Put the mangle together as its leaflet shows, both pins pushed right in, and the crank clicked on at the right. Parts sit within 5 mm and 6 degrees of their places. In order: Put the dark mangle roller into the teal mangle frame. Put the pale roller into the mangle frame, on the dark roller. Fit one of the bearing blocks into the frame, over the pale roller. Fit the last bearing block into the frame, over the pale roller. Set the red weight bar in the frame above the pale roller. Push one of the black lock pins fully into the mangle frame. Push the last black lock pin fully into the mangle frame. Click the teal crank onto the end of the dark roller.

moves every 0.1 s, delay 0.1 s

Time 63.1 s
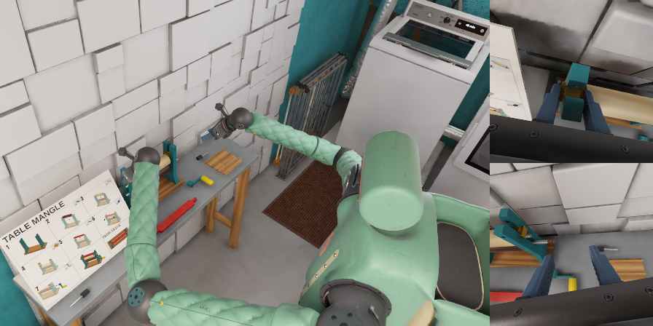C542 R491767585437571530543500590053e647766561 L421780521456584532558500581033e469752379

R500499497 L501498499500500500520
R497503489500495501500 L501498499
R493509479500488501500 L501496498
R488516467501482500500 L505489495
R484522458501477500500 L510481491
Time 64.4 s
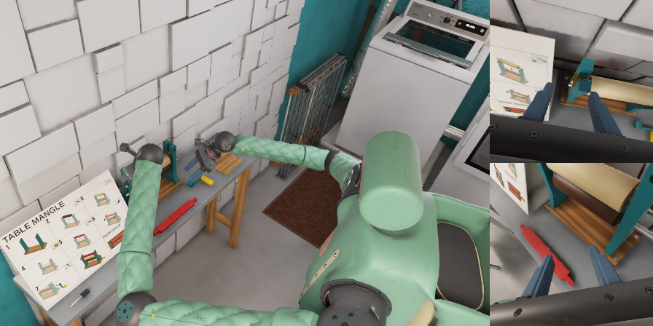C542 R475792542435571473460499592053e636770560 L424764509453581536562500579053e463749366

R487523456500475500500 L486503452505507506500
R489519462500478501500 L489505458504506505500
R492516470500481500500 L492507467503504503500
R494513476500485500500 L494506475503503503500
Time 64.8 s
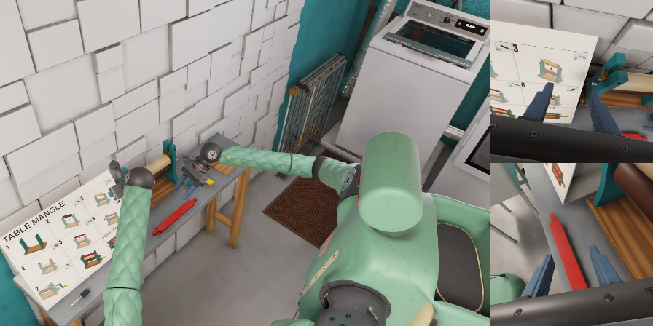C542 R470802524449570451430499571053e624778556 L419765489451574546569500573053e461755342

R496508484500490500500 L496504483502502502500
R498504489500495500500 L498502488
R499500495501498500500
L500499497500501500500
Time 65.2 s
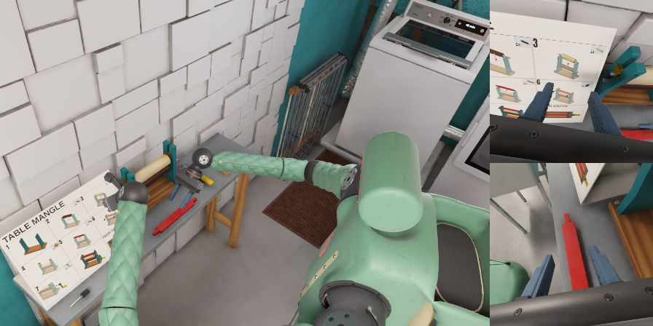C542 R467807517458570443419500559053e617780554 L417767482450571550571500570053e462757332

R501499499500500500500
hold
hold
hold
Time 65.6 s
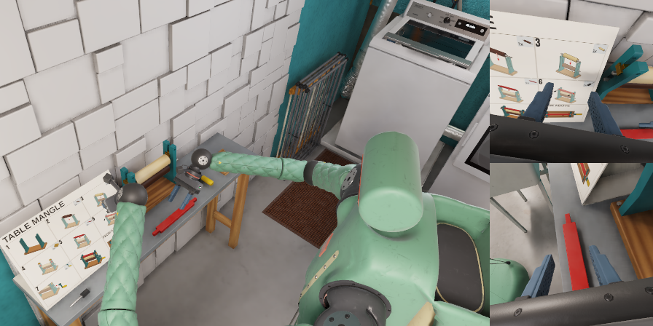C542 R467807516458571443419499559053e616781554 L416767481451571550572500570053e462757331

R501498499 L501499499
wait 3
R498508496
R496519492
R495525490
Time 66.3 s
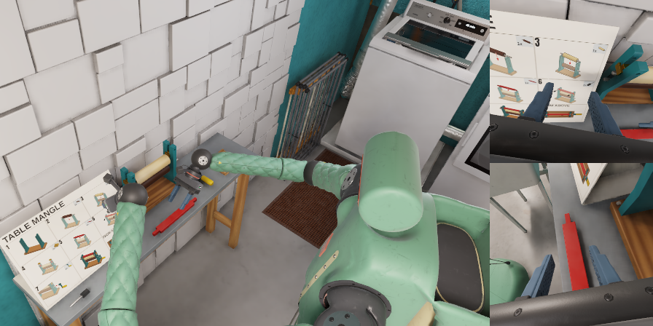C542 R467809516458571443419499559053e616781553 L416768481451571550572500570053e462757332

R494526491500500500500
R495523492
R496520493e489513487
R498513496e491511490
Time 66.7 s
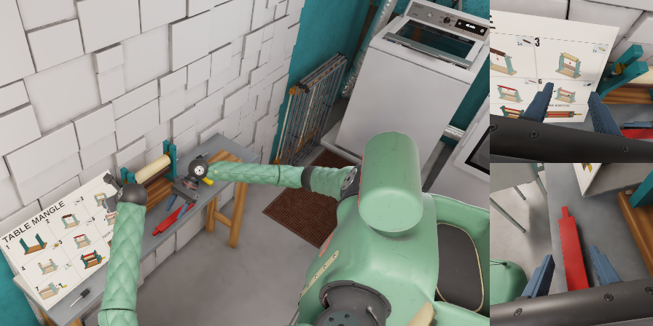C542 R465820512458570442419500558053e614786549 L416768481451571550572500570053e462757332

R499508496
hold
R500500498
hold
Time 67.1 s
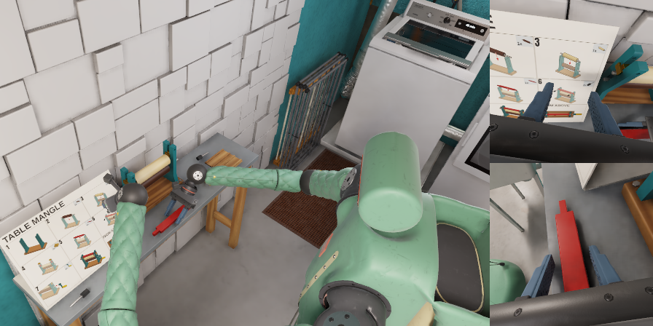C542 R464825511458570443419500559053e613788547 L416768481451571550572500570053e462757332

hold
R500498500500500500460
R500498500500500500460
R501498499500500500460
R501498499500500500460
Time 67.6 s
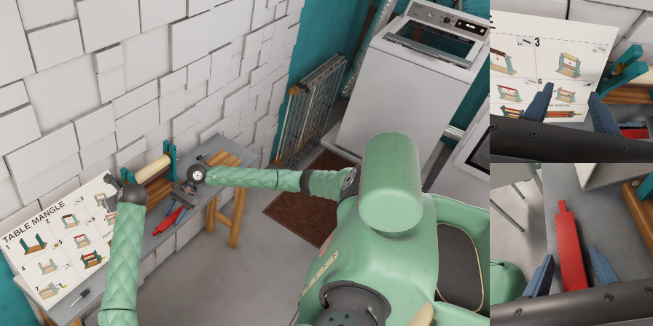C542 R463825511458570443419500559040e613788547 L416768481451571550572500570053e462757332

R501498499500500500468
hold
R501496499
R501487499
R500474499 L501498499
R499458501
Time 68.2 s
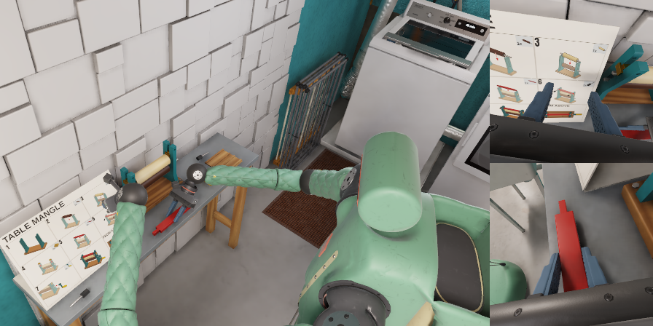C542 R464823511458570442419500559032e613788547 L416768481451571550572500570053e462757332

R498446503
R495442506
R492439508e478486509
R490440509
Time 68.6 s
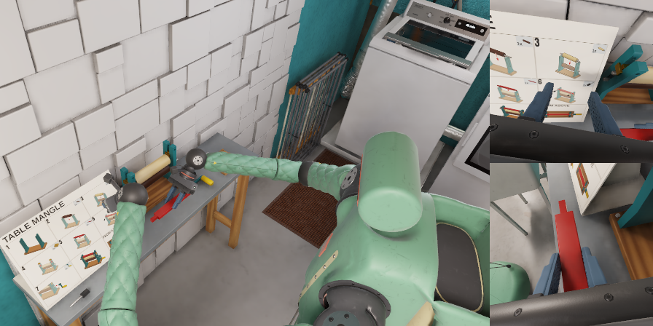C542 R462802513458571443419500559032e611781553 L416767481451571550572500570053e462757332

R488442511
R485441515
R482443518
R478448522
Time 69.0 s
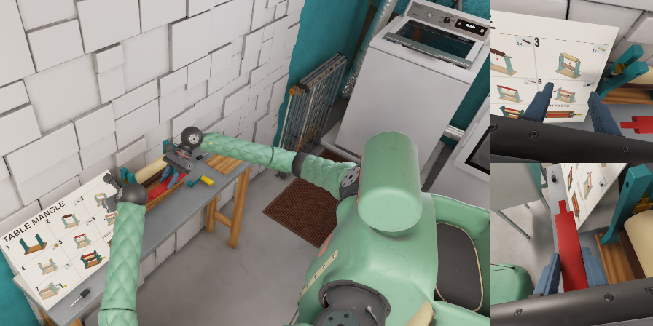C542 R456778518459570442419500559032e602774557 L416768481451571550572500570053e462757332

R474454524
R471463528e456487497
R470473528
R473485524500500500500
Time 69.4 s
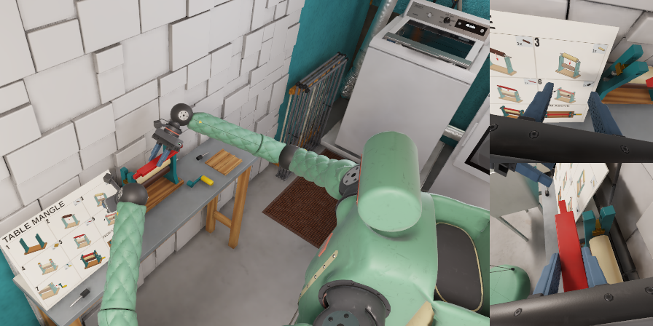C542 R444762530459570442419500558032e587766559 L416768481451571550572500570053e462757332

R478491521
R485500515
R491506509
R497508504
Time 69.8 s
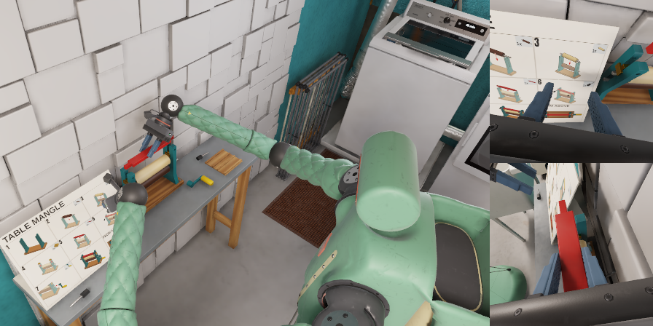C542 R435761538459570442419501558032e577763558 L416768481451571550572500570053e462757332

R500505501
R501502500
hold
R501497499
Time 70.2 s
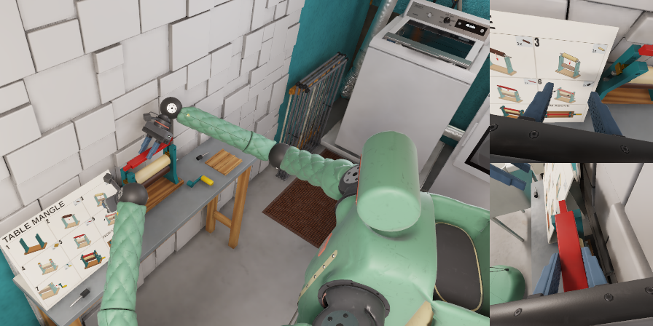C542 R434764539459570442419500558032e577764557 L416768481451571550572500570053e462757331

hold
R501497499
R502502499
R502507499501500500500
R502508499
R501507499
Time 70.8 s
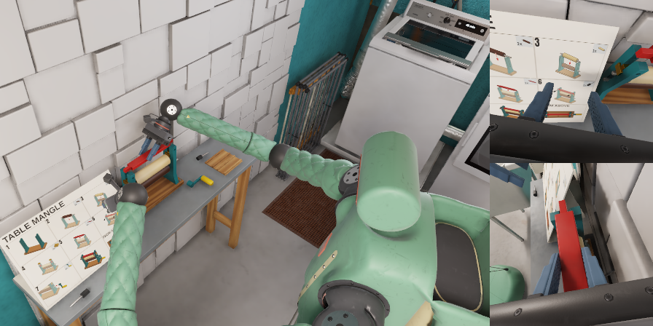C542 R434767539459571442419500558032e577764557 L416768481451571550572500570053e462757331

R501509499
R501511499
R501512499
R501510499
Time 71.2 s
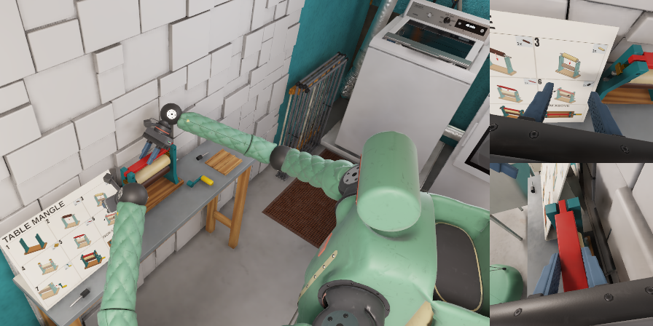C542 R434772539459571442419500558032e578766556 L416768481451571550572500570053e462757331

R502506499
R502502499
R501499499
hold
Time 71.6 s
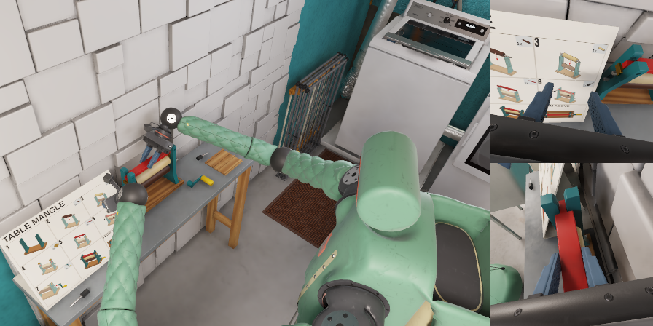C542 R434776539459570442419500558032e579768555 L416768481451571550572500570053e462757331

hold
hold
R501496499
hold
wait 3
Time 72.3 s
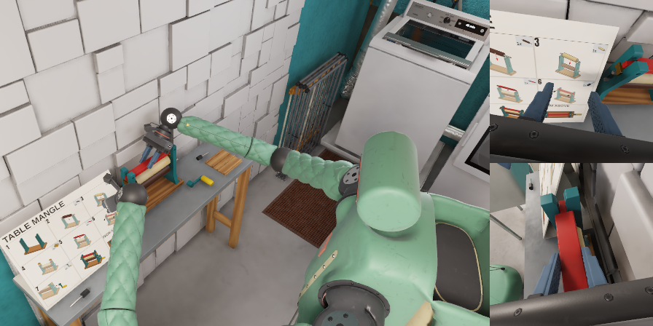C542 R434776539459570442419500558032e579768555 L416768481451571550572500570053e462757332

hold
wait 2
R501498498500500500520 L498489495
L495478490
L491465484
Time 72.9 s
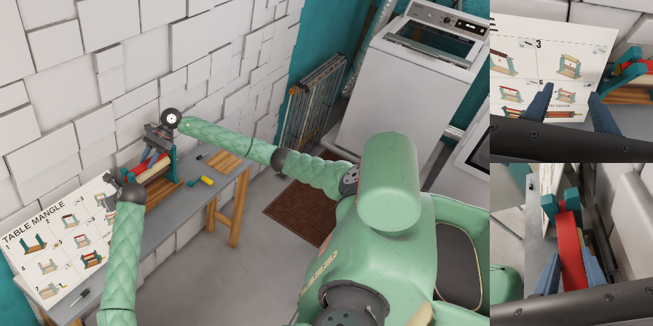C542 R434776539459570442419500558042e579768555 L416765480451571550572500570053e462756331

L488458481
L486454480501500500500
L486453480
L487456480e493482495
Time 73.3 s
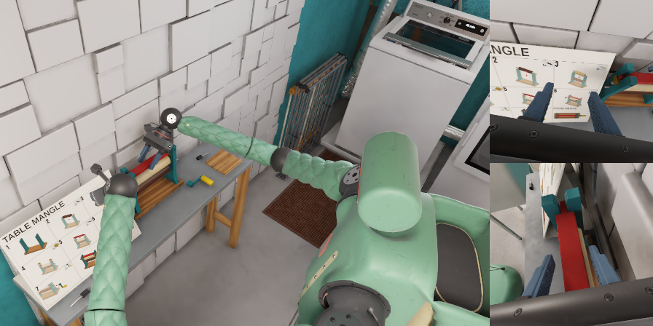C542 R434776539459570442419500558052e579768555 L410748473451571551572500570053e458748326

L489462483
L492470486500500501500
L493475489
L496484492
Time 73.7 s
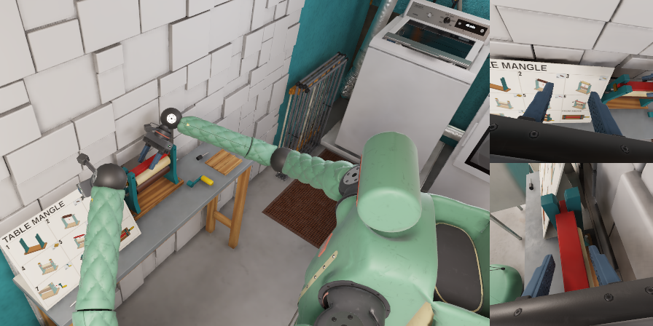C542 R434776539459570442419500558052e579768555 L406734466450570551572500570053e455740322

R502497500 L498488495
R506490506 L500494497
R510483511 L501497498
R513480509501501500500
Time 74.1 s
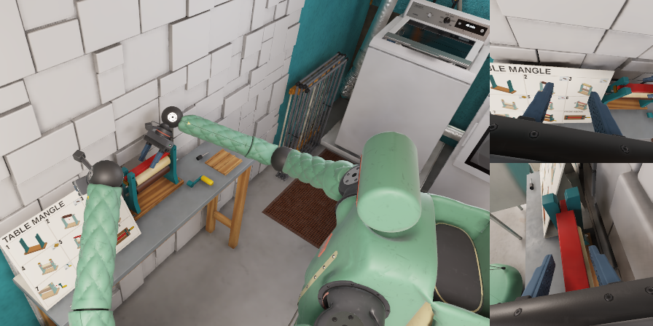C542 R435774541459571442419500558052e580767556 L405730465450570551572500570053e454737321

R514480501
R514482485501500499500
R514484470501499499500
R515486455502499499500
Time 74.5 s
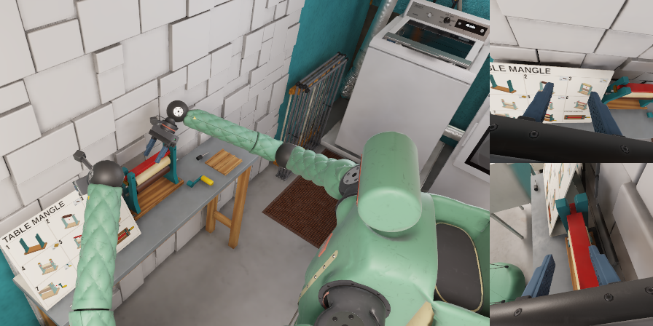C542 R441767538459572443419500559052e584764559 L405730465450570551572500570053e454737321

R515486444502500499500e498507495
R512489437502500498500e492510491
R508493435502499498500e485511488
R503499436502499498500
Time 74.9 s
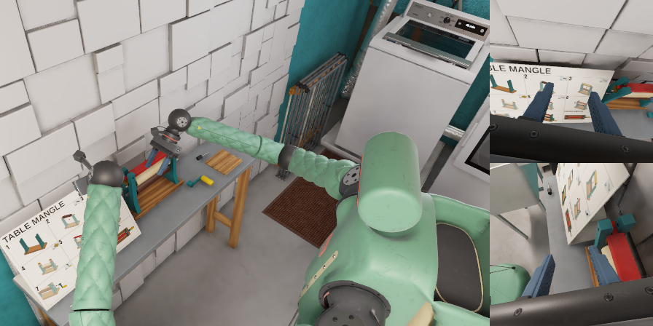C542 R446763515461574446419500558052e586766558 L405730465450570551571500570053e454737321

R499503437502499498500
R495507436502499498500
R491510439502500499500
R489514439502500499500e467517472
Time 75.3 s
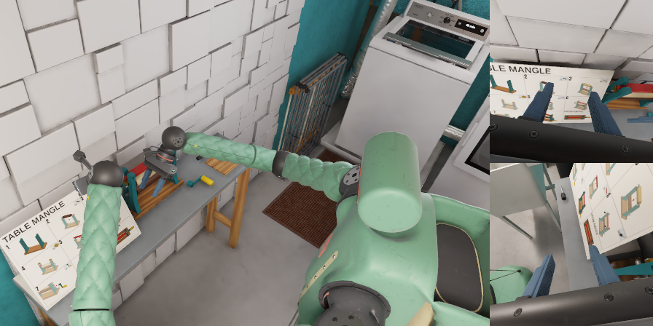C542 R445765489463577448418500558052e578770553 L405730465450570551572500570053e454737321

R487515440502499499500e465517469
R484517441502499498500e464516468
R482519444502500498500
R479523445502500499500
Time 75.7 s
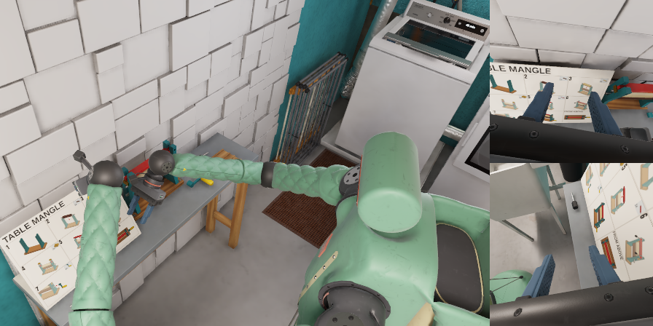C542 R439773464466579450418500557052e565777542 L405730465450570551572500570053e454737321

R477525447502500499500
R474527452502500499500
R471531454503499498500e465510459
R467535460
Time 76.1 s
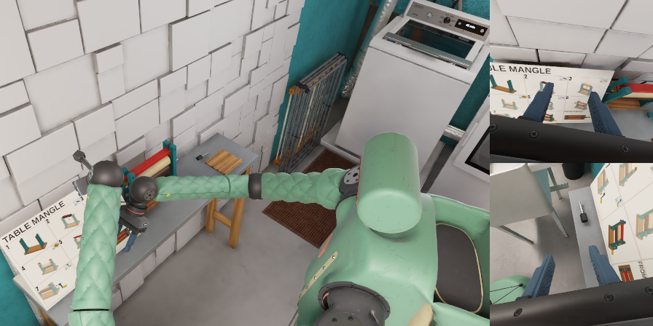C542 R428785442467582452418500557052e552781528 L405730465450570551571500570053e454737322

R465537466503500499500
R465537474503500499500
R467533482502500499500
R471530489
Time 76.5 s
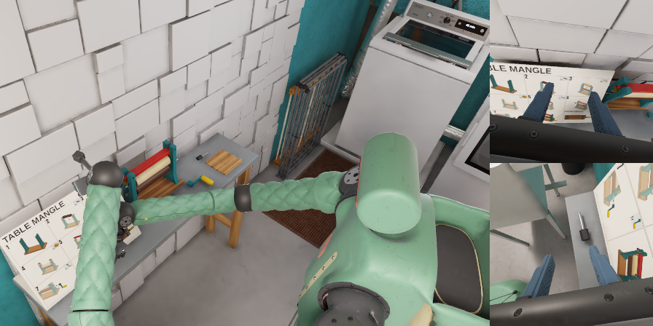C542 R413801428470584455417500556052e540783513 L405730464450570551571500570053e454737322

R477523494501500500500
R485515498
R492508500501501500500
R497503501
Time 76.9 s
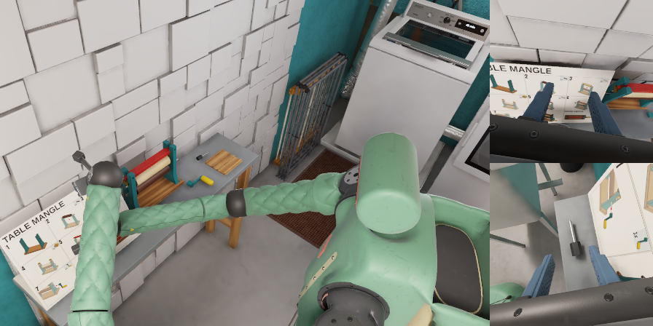C542 R404810426471585456417500556052e533783505 L405730464450570551571500570053e454737321

hold
hold
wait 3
R501498502 L502498502
hold
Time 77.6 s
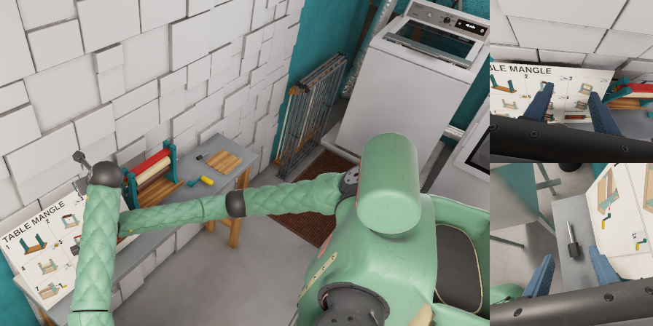C542 R404811426471585457417500556052e533783504 L405730464450570551571500570053e454737321

hold
hold
R500507499500499500492
R498516497499499501500e498506487
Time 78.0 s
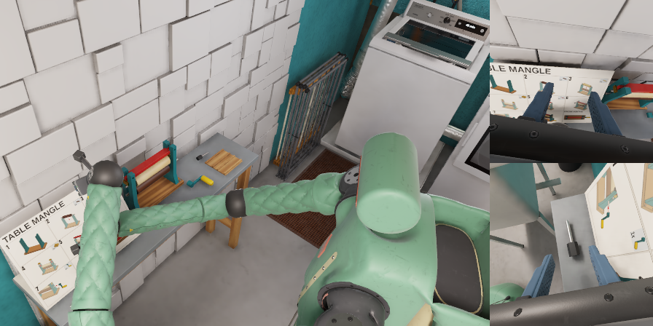C542 R404811426471585457417500556052e533783504 L405730465450570551572500570053e454737322

R497522495e498508485 L501499500
R497521495e497506485
R498519496
R499515496
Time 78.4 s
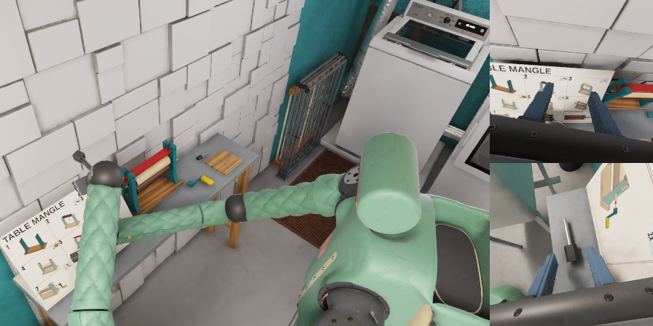C542 R402821424471585456417500556044e534786501 L405730465450570551572500570053e454737322

R499511497
R500506498
hold
R501499500
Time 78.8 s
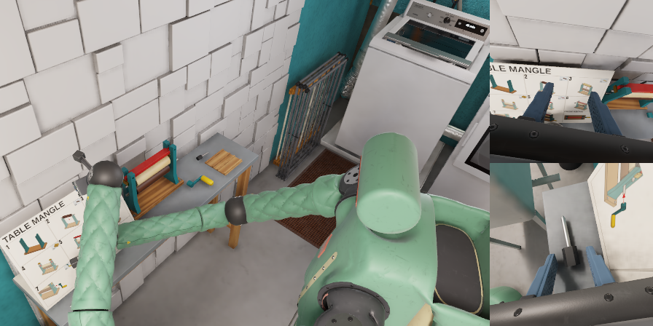C542 R401825423471585456417500556044e534787498 L405730465450570551572500570053e454737322

hold
hold
R501498501500500500460
R501498501500500500460
R501498500500500500460
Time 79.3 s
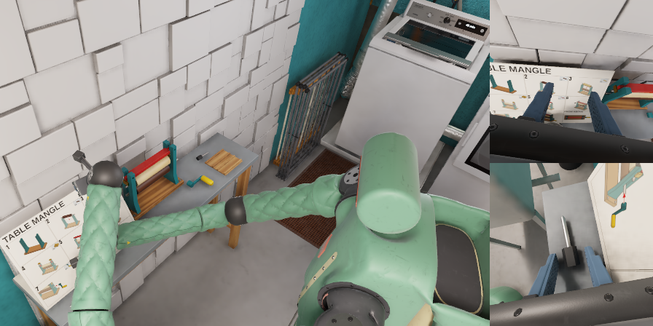C542 R401825423471585456417500556029e534787498 L405730465450570551572500570053e454737322

hold
R501496500
R502487501
R503476503500501500500
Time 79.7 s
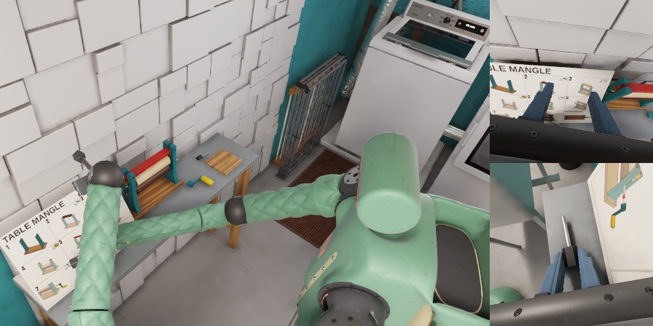C542 R401825423471585456417500556021e533787498 L405730465450570551572500570053e454737322

R507471510500503500500
R512472518500506500500
R519477531500511500500e517504520
R525480541500515500500e527508525
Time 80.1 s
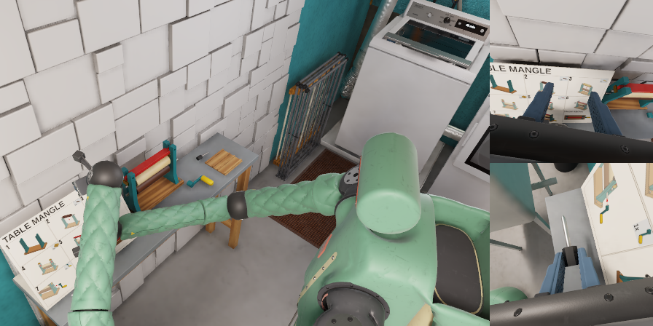C542 R405814429468585458421500561021e535785504 L405730465450570551572500570053e454737322

R529483547500517500500
R531481551500518500500
R532483550500518500500
R532482552500519500500e535504527
